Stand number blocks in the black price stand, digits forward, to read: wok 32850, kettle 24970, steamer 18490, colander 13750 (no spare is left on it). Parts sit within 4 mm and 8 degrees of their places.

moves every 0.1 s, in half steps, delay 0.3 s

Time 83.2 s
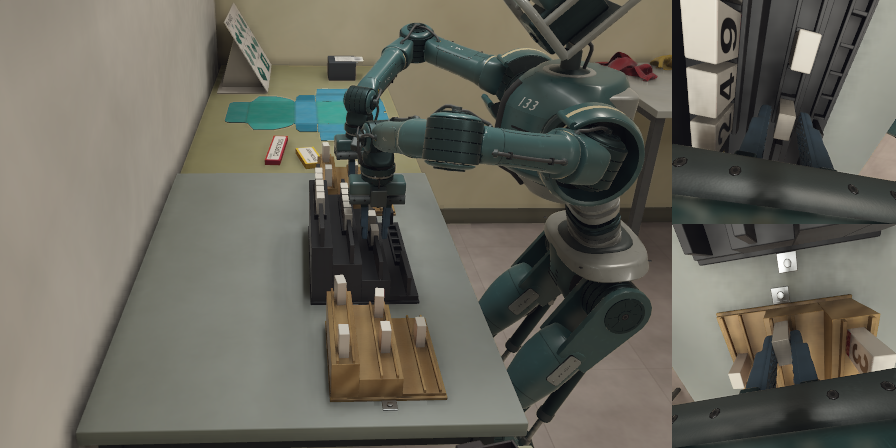C526 R522672645500600500401500487016e559599708 L527671576499600501600501504030e551592508

R500492500 L500488500
R500482500 L500472500
R500468494e502480496 L500446500e512468496
R503456484 L500430496
R505452464500502500500 L501434476
R506454446 L500450450500502500500
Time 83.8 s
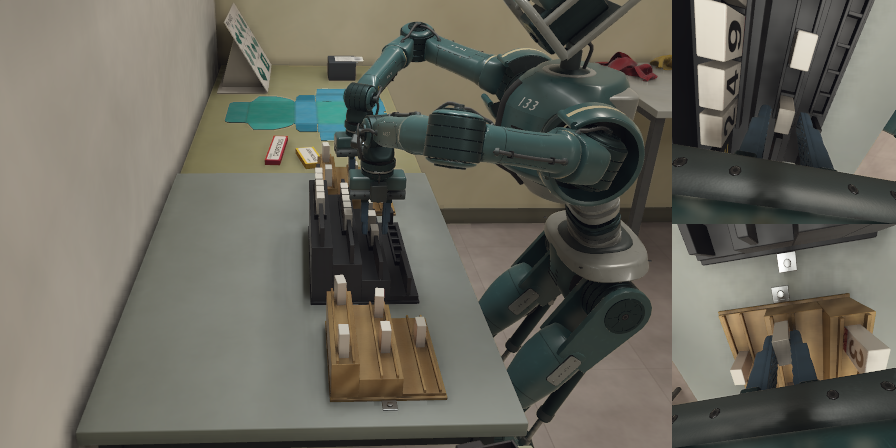C526 R522670645500600500401500487015e559598708 L527667576499600501600501504030e552591508

R507462430500504500500 L499472424500504500500
R509470424500504500500 L498488404500504500500
R511474424500506500500 L498502396498506500500e555512424
R511478424498506500500 L498508396498508500500e557512432
R511482422498506500500 L500512398498508500500
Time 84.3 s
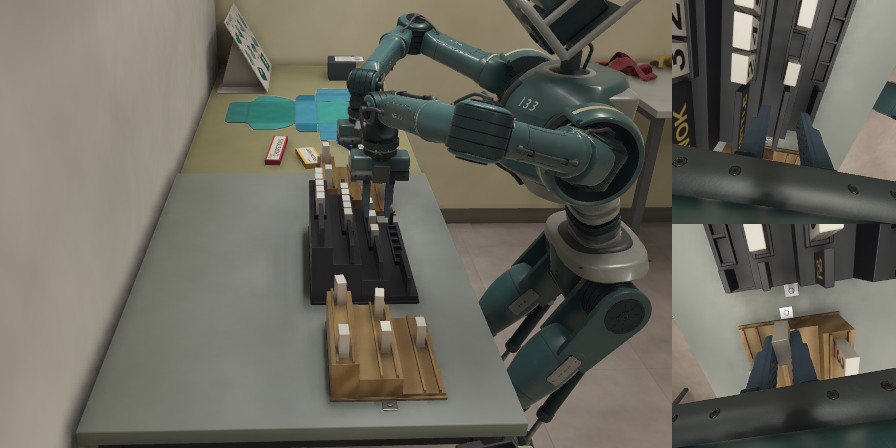C526 R523658633500600500401500489015e555592701 L527654564499600501600501503030e559585499

R509486422498506500500e474480435 L498516396498508498500
R509488424 L498520396498506498500
R509494430500502500500 L498522400500506500500
R508502444500502500500 L499522412
R505508460 L499522428498502500500
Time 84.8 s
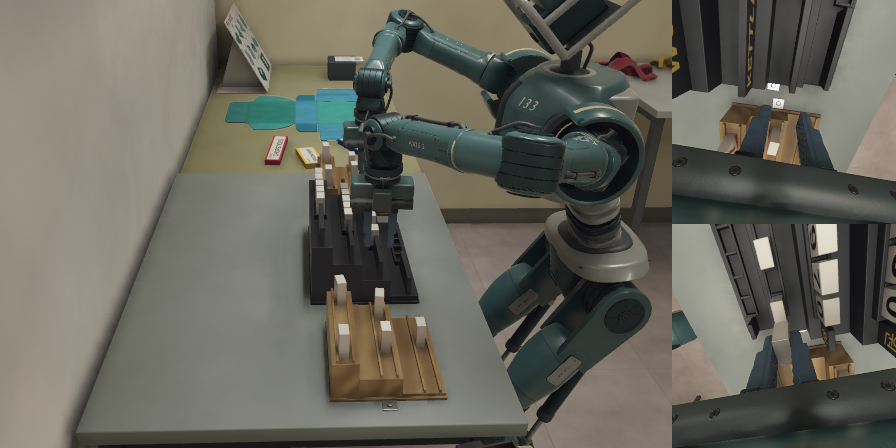C526 R526653613500600499400500494015e548587686 L527656537500600500600500496030e574590481

R503512478 L498518452
R500512492 L499514472
R500508500 L500508488500500500500
hold
hold
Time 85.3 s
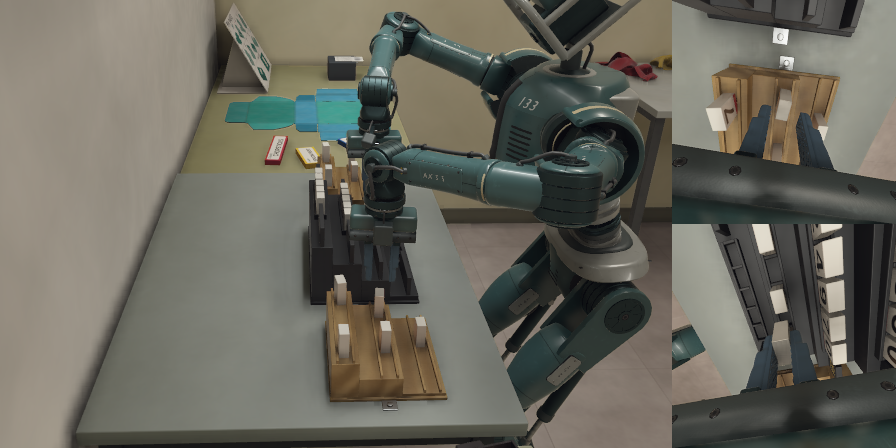C526 R528655601500600500400500495015e544586674 L527662518500600500600500493030e585597472

hold
R500516500 L498512502
R498532500 L498524502
R498546500498500502500 L500534500e494500504
R498550500 L500536500498500500500e492502504
R500546502 L500534502e494504502
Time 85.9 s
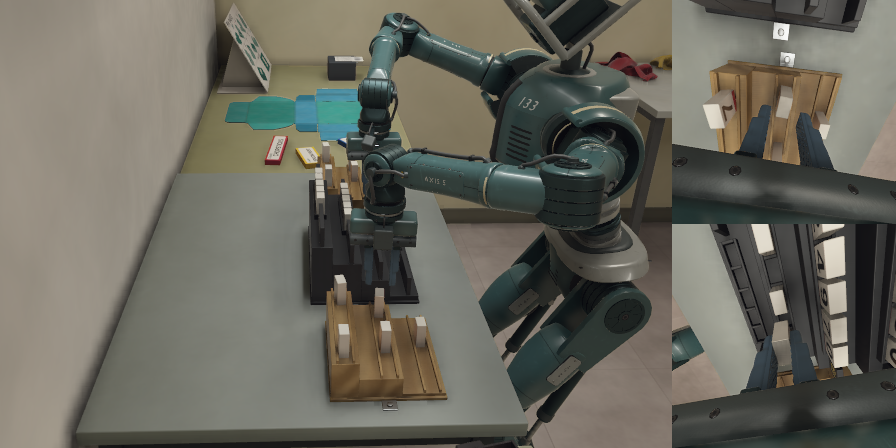C526 R528656602500600499400500495015e543587674 L527663518500600500600500493030e586598472

R500538500 L500530502
R500526500 L500520500
R500514500 L500510500
hold
hold
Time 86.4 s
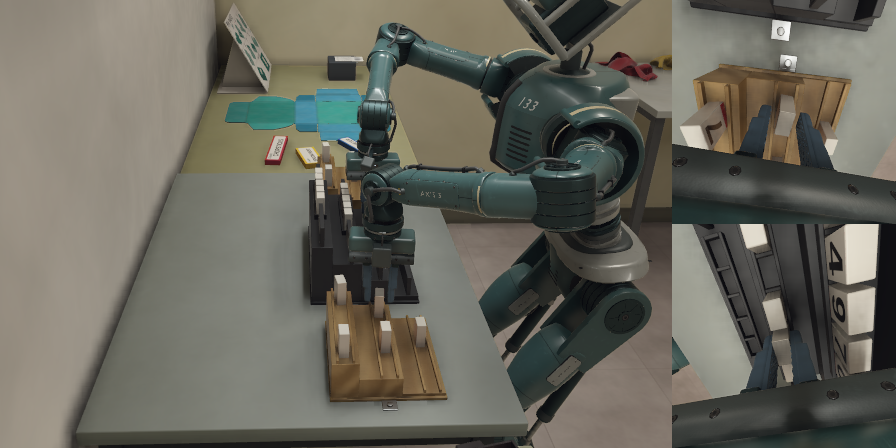C526 R527668602499600498400499495015e541593674 L527672518500600499600500493030e584599473

R500502500500500500515 L498500500500500500470
hold
L500500500
hold
R500500502
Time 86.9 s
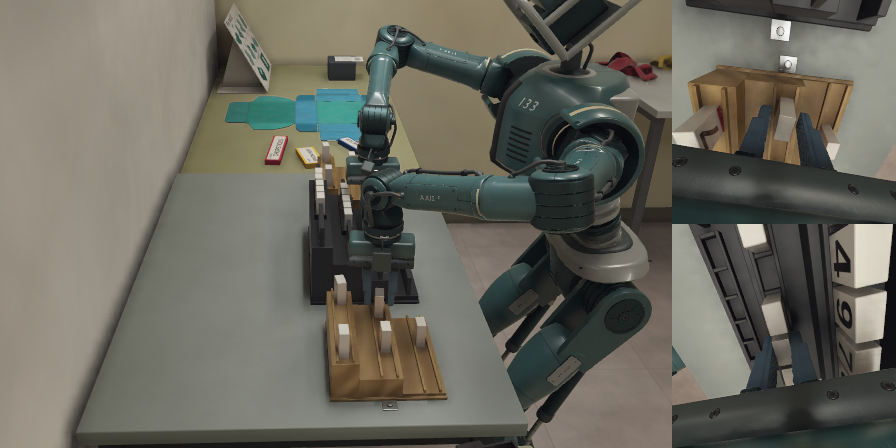C526 R527670601499600498400499495018e541594673 L527673518500600499600500493030e584600473

hold
R500498500 L500498500
R500490498 L500486500
R500478498 L500472502
R500456500 L501456522
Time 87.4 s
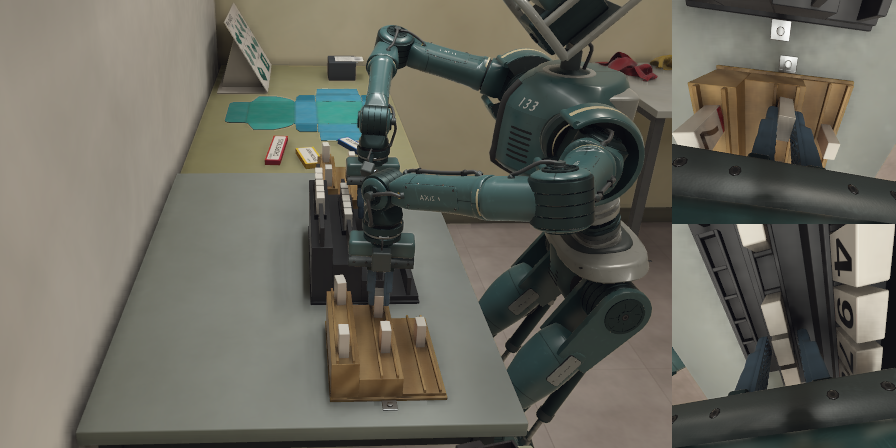C526 R527670602499600498400499495030e541594673 L527673518500600499600500493015e584600473

R498438504 L500446548
R489432522 L501448574500498500500
R479436539e521468535 L501456590
R470450559 L502464600500496500500
R463466571 L500470602502494500500e444466554
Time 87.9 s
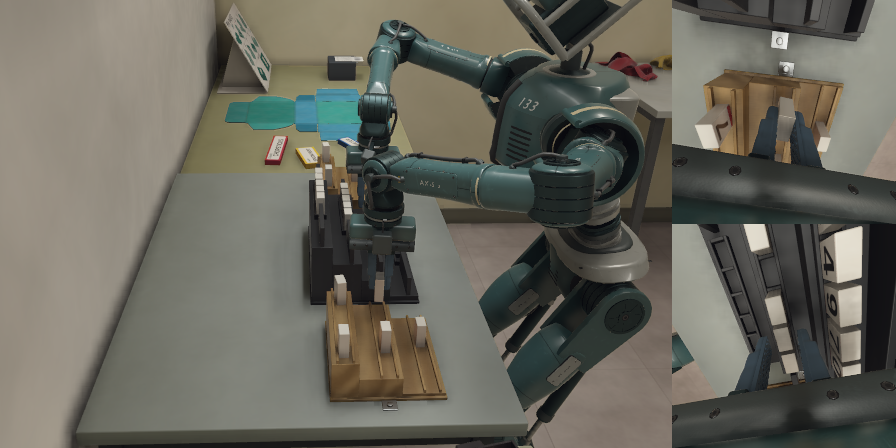C526 R527662602499600498400499495030e543590675 L527665522500600499600500493015e582597474

R459482579 L500476602502492500500e444468560
R457490580502500500500 L500478602502492500500e446470564
R457496582 L502480604502492500500
R457502582 L502484604502494500500
R459508579 L500490604502494500500
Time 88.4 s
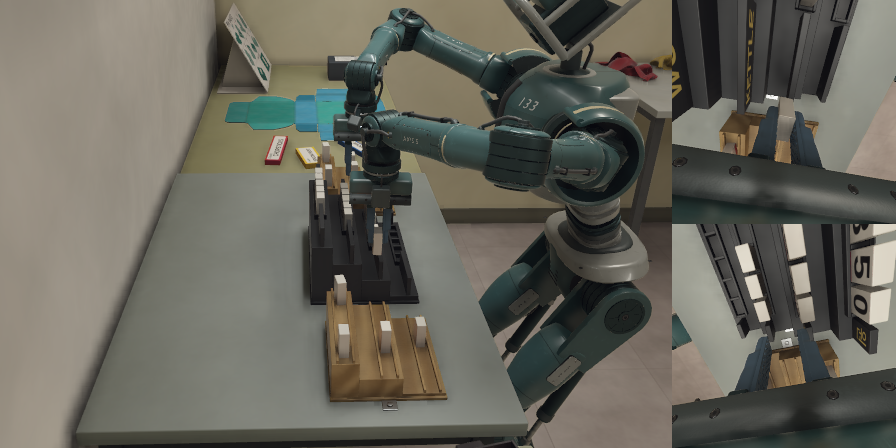C526 R519650617499600498400499495030e548586687 L527656547500600499600500498015e568589486

R461510575 L500496602
R468512563 L501506588500498500500e465490573
R474514551 L501514570500498500500
R483514533 L499520540
R489512518 L499522516
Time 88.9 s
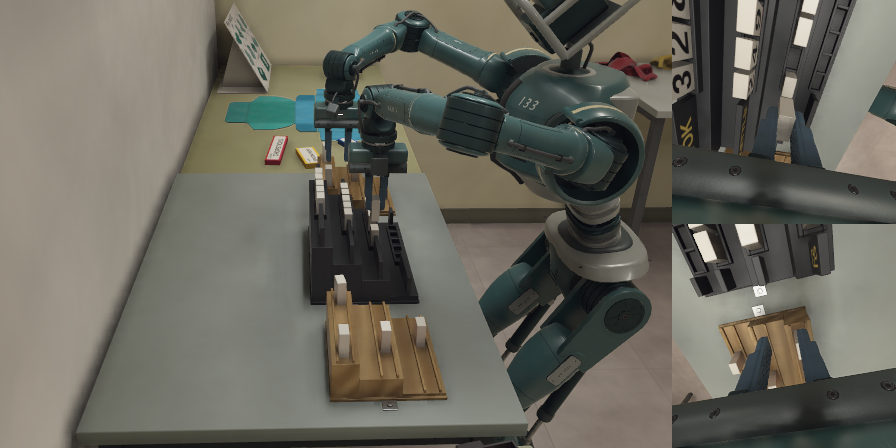C526 R509650636499600499400499495030e554590698 L527652572500600500600500504015e555584506

L498514502
R498502502 L500506500
hold
hold
R502512500 L502514498
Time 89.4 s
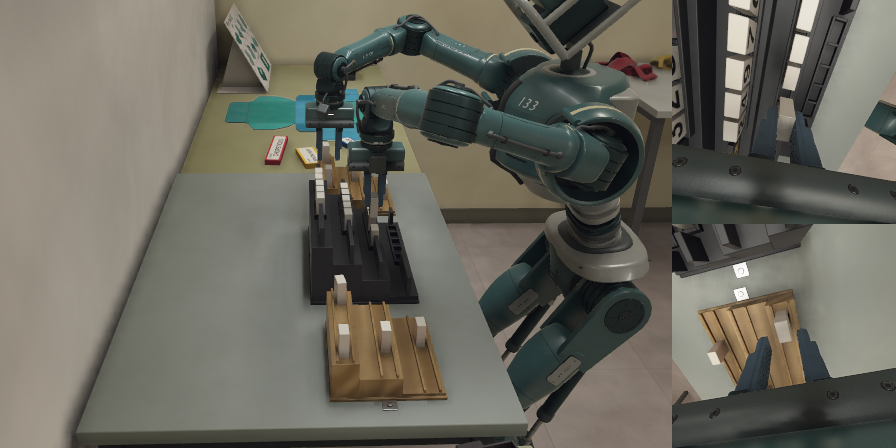C526 R504654646499600499400499495030e555593701 L527656584499600500600501505015e551585515

R502524498502500500500 L502530498
R502534500 L500546500
R500536498 L500550502
R502536500500500498500 L500546500
R502530500 L500538500
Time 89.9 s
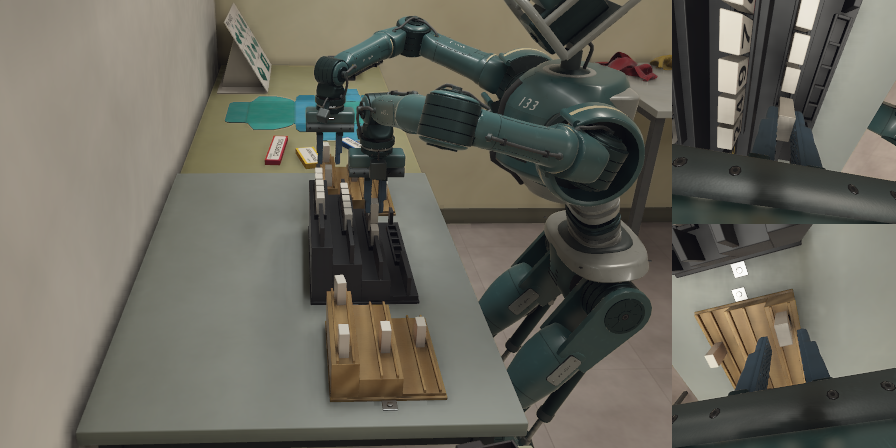C526 R504657646499600500400499495030e555594702 L527661584500600500600500504015e550586515

R500518500e498500498 L500524500
R500510500 L500516500502500500500
R498504500 L500506500
hold
hold
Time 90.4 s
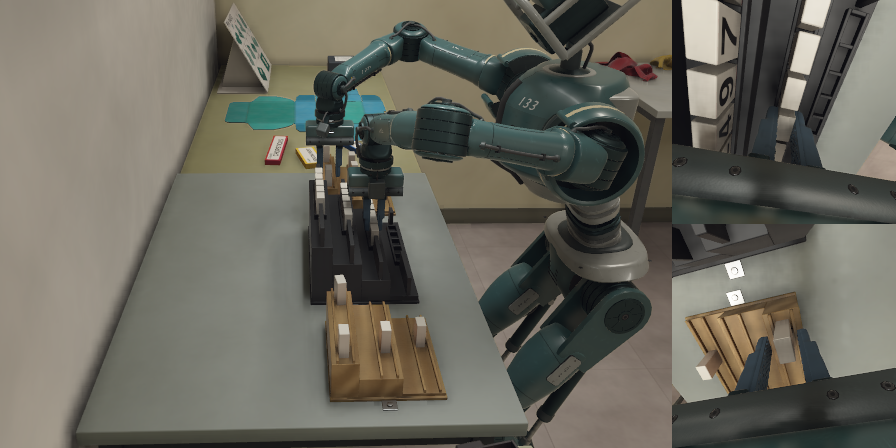C526 R504664646500600500400500495030e554596701 L527670584500600500600500504015e548592516

R500500500500500500470 L500502500500500500515
hold
hold
R500498500
hold
